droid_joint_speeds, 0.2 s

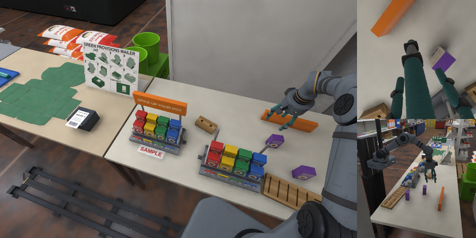R joints 33 -46 48 75 -15 55 -9, 680 25 146, 16 3 -99, 13 -99 -1, 80. Torso joints 791. Base. Camera 3 207 816, 50 31 -81, 52 -85 0

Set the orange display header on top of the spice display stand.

[-0.15, 0.58, 0.53, -0.77, 0.04, 0.18, -1.52, 0.38, 0.000, 0.000, 0.000, 0.00]
